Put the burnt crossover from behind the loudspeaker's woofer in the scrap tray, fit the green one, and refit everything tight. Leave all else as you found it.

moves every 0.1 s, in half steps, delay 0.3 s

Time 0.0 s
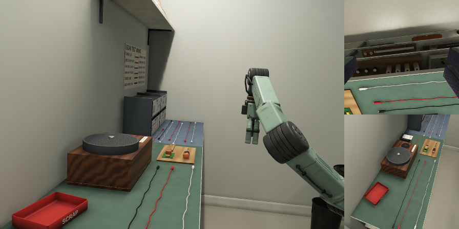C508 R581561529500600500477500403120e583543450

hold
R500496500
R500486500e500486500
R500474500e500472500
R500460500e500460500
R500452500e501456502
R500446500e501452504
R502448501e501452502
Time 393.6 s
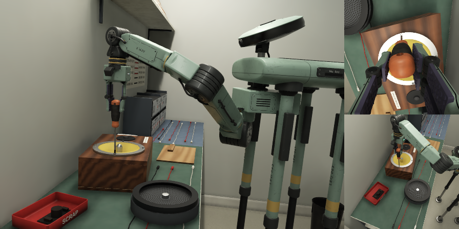C508 R451534512500600500402500522031e526507474

R496506501500622500500
R498506501500624500500
R497506503500624500500e486518498
R499506504498624499500e496504501
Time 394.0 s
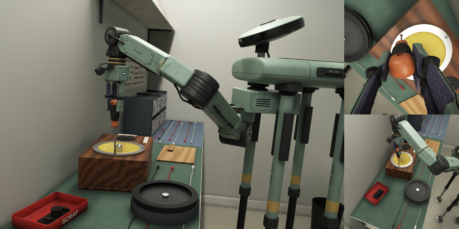C508 R450534512500600500433500574031e522511474

R499506504498626499500e500500500
R499506502498622499500e501502498
R500506500500622500500e501504498
R500506500500624500500e503504497
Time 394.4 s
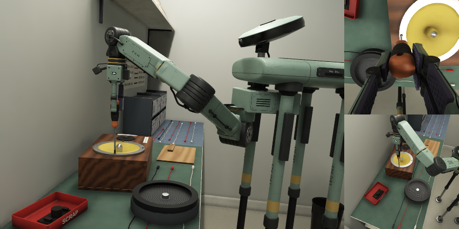C508 R450534514500600500524500597031e519515473

R502506501498624501500e501502498
R501506502498626501500e503502497
R502506501499622502500e503502497
R500506500499596502500
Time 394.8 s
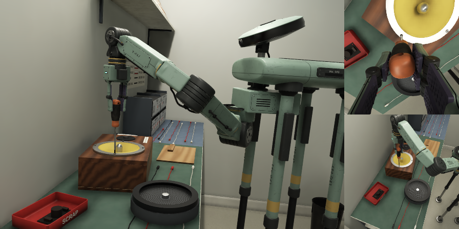C508 R450534514500600501588499547031e519515473

R498506499499566502500e501504496
R498506499499550502500
R500500500500490500500e500502500
hold
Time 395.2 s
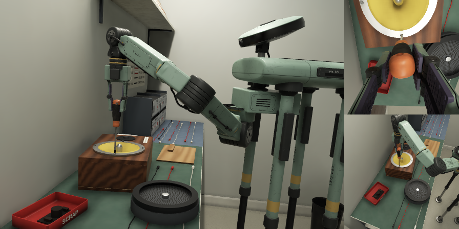C508 R451534514500600500599500485031e519515473

hold
R500500500500500500500
hold
hold
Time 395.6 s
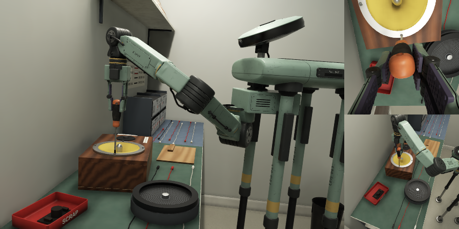C508 R451534514500600500599500489031e519516473

R500494500e506490502
R500490500e507482504
R500486500e507482506
R500488500e505488505
R500492500
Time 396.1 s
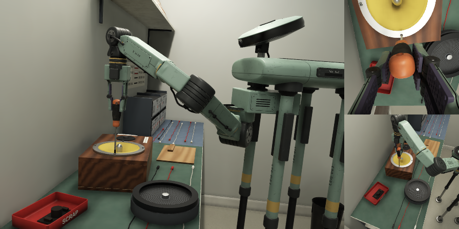C508 R451533514501600500599500489031e520514473

hold
hold
hold
R491498512500454500500
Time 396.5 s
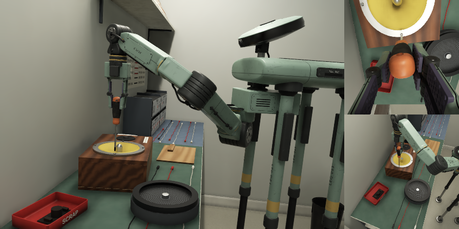C508 R451531514500600500599500489031e520512474

R479496523500406500500
R473494530500380500500
R475494531499378502500
R475492531499374502500e489474532
R476492529499376502500e480490528
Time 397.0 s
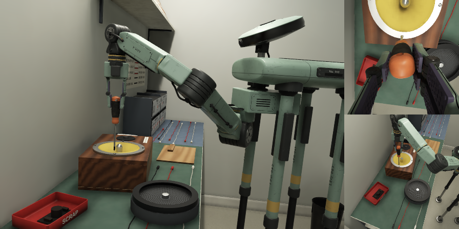C508 R449531516501600500598499520031e520509477

R476496529500376500500e475500524
R478498527500376500500e475502524
R480500528500376500500e477502523
R480502528499374502500e477502523
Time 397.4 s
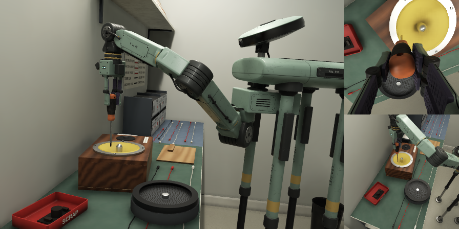C508 R444530522500600500547500588031e517504483

R480504528500374500500e480502521
R482504528500376500500e480502521
R484504529500376500500e479500523
R484504529500380500500e481500524
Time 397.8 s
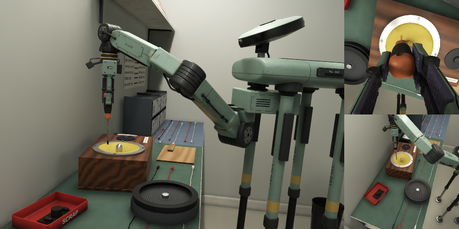C508 R439530528500600500462500592031e512504488

R487504525500400500500e484502521
R491502518500428500500e488500513
R495502511499460502500e494500507
hold
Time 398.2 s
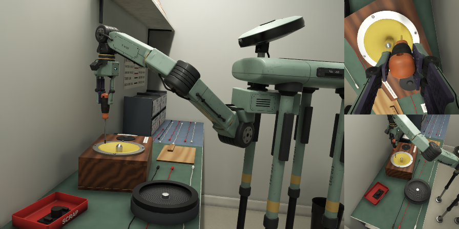C508 R436531534500600500405500531031e508504493

R500500500500498500500
hold
hold
R467500499
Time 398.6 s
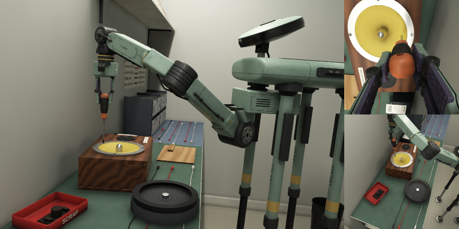C508 R434531536500600500400500498031e507505495

R440502498
R450508501
R479510501
R499508498
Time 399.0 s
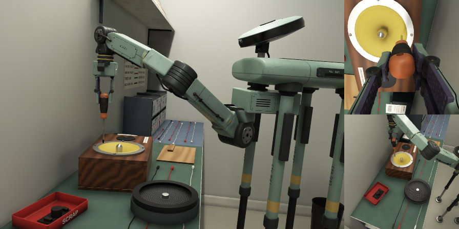C508 R430531536500600500400500498031e503506500

R501510498500506500500
R498510499500546500500
R496506501500588500500
R496504501500614500500
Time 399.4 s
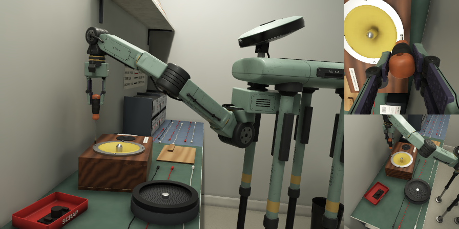C508 R426533536500600500400500498031e501507500

R494504500500618500500
R496504501500616500500
R495504503500618500500
R497504503500620500500
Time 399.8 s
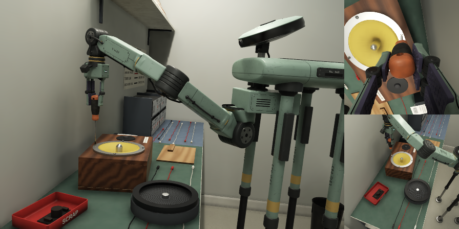C508 R425534536500600500412500547031e500509500

R497504503500618500500
R499504504500618500500
R499504504500618500500
R501504504500620500500e499506496
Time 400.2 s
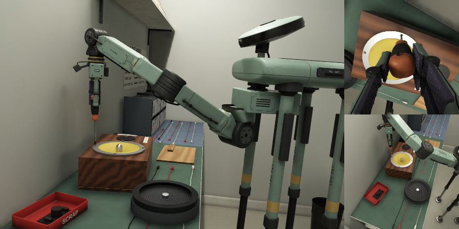C508 R425534537500600500474500597031e498512501

R501504502500618500500
R501504502500616500500e503500497
R501504502500618500500
R502504501500616500500e503500495
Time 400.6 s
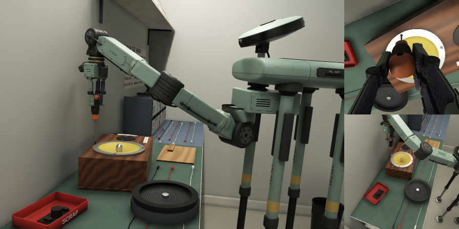C508 R425534538500600500563500578031e496514501

R502504501500618500500
R502504501500618500500e506500493
R502504501500620500500
R502504499502618501500e505500491
